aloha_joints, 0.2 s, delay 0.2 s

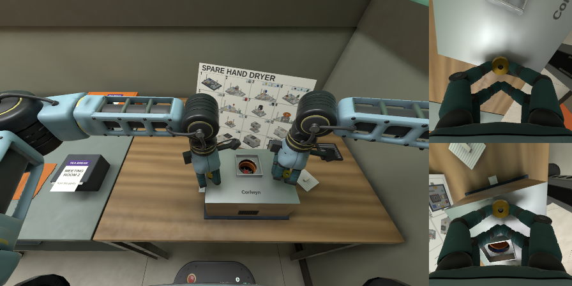R joints 110 58 -112 128 -85 80 82, 375 -190 959, 0 -1 -100, -97 26 0, 20, tips 18 -18 130, 19 19 131, -19 5 125, -19 -4 125. L joints 91 26 -92 115 -90 88 -73, 364 27 959, 0 0 -100, -95 -31 0, 20, tips 19 18 129, 19 -18 131, -19 -3 125, -19 6 126. Torso joints 698. Base. Camera 130 0 1393, 63 0 -78, 1 -100 0
[1.587, 0.452, -1.606, 2.008, -1.569, 1.539, -1.269, 0.18, 0.019, 0.018, 0.129, 0.019, -0.018, 0.131, -0.019, -0.003, 0.125, -0.019, 0.006, 0.126, 1.921, 1.008, -1.962, 2.230, -1.482, 1.391, 1.437, 0.18, 0.018, -0.018, 0.130, 0.019, 0.019, 0.131, -0.019, 0.005, 0.125, -0.019, -0.004, 0.125, 0.698, 0.000, 0.000, 0.000]

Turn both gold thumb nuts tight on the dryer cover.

[1.581, 0.424, -1.599, 1.927, -1.569, 1.545, -2.395, 0.05, 0.019, -0.020, 0.104, 0.019, 0.034, 0.081, -0.019, 0.034, 0.087, -0.019, -0.032, 0.088, 1.929, 1.031, -1.975, 2.191, -1.483, 1.391, 2.451, 0.05, 0.019, 0.016, 0.109, 0.019, -0.029, 0.091, -0.019, -0.027, 0.098, -0.019, 0.028, 0.098, 0.698, 0.000, 0.000, 0.000]
